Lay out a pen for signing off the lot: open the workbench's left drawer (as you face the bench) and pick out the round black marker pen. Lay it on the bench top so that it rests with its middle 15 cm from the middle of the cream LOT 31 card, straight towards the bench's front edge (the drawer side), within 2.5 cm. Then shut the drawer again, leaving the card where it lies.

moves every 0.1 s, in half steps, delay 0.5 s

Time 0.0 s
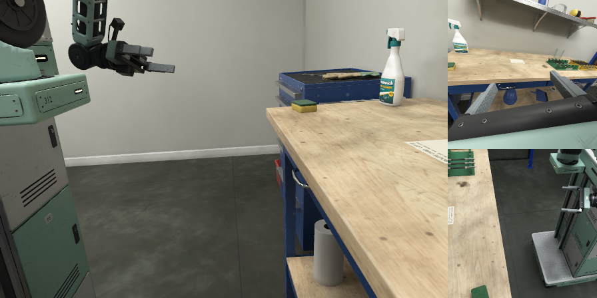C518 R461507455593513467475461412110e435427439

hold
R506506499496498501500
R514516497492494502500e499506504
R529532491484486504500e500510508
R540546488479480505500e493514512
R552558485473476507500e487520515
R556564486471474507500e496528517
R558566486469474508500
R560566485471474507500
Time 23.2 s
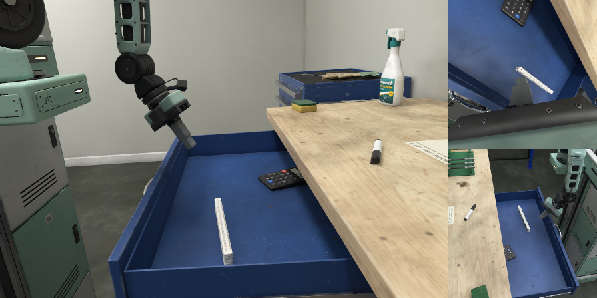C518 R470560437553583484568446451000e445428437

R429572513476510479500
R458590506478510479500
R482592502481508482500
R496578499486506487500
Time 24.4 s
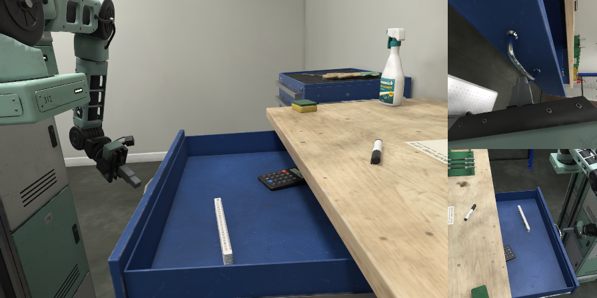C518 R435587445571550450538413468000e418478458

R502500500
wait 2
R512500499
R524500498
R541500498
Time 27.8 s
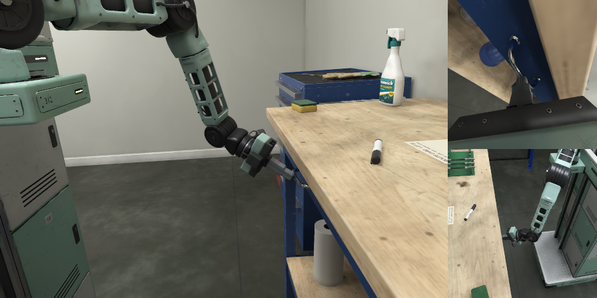C518 R539588444578550463543413475000e468480444

R449470521500500500540
R433462520500500500540e468456514
R426458524500500500540e463454515
R429460521500500500540e462456513
R442468516500500500540e471466509
R459478510500502500530
R480488503
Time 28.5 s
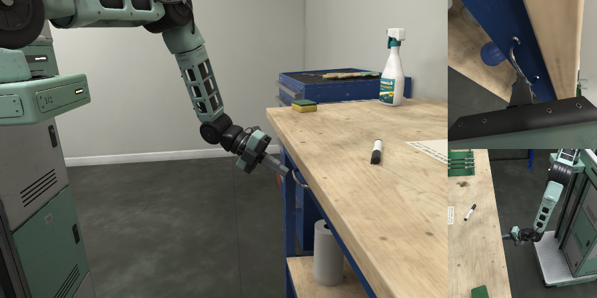C518 R535585446578550463543413475000e465476445

R492496502
hold
hold
hold
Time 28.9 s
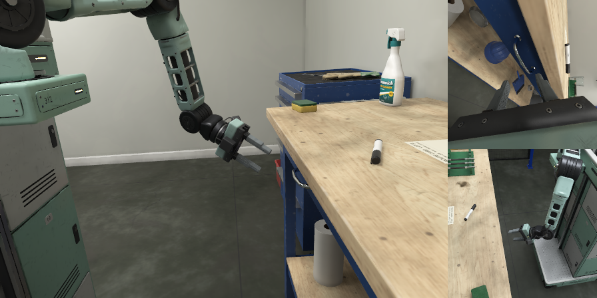C518 R520576450578550463544414475070e458466448

hold
hold
R498498499
hold
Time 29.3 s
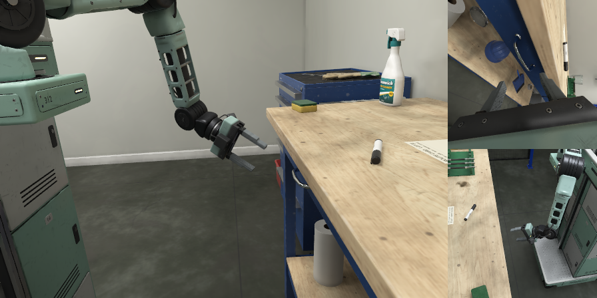C518 R519576451578550463543414474070e457466448

hold
hold
hold
hold
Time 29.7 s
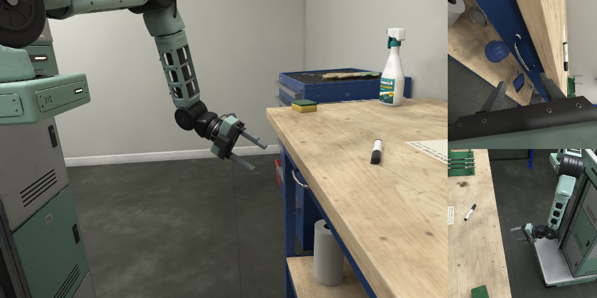C518 R519576451578550463543414474070e457466448

hold
hold
hold
hold
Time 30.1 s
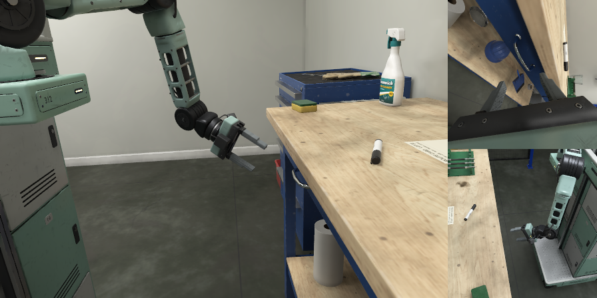C518 R518576451578550462543414474070e457466448

done
